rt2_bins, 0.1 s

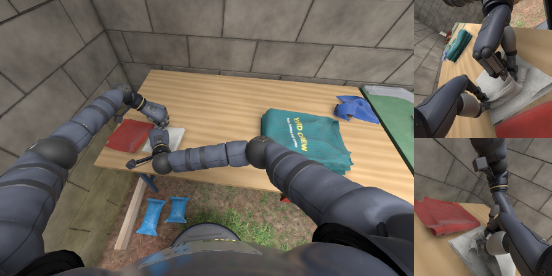R 539 190 829, 46 24 -86, 86 13 49, 0, tips 18 40 124, 16 54 126, 7 45 63, -10 43 56, -22 42 51. L 623 165 831, 19 -7 -98, 33 94 0, 0, tips 16 -38 125, 20 -52 126, 9 -52 128, -12 -47 121, -27 -49 109. Base. Head -5 55. Camera 122 -6 1417, 57 -5 -82, -9 -100 0

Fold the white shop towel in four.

0 128 128 128 128 128 128 255 128 128 128 128 128 128 128 128 128 128 128 128 128 128 128 129 129 128 131 130 128 255 128 128 128 128 128 128 128 128 128 128 128 128 128 128 128 128 128 128 128 128
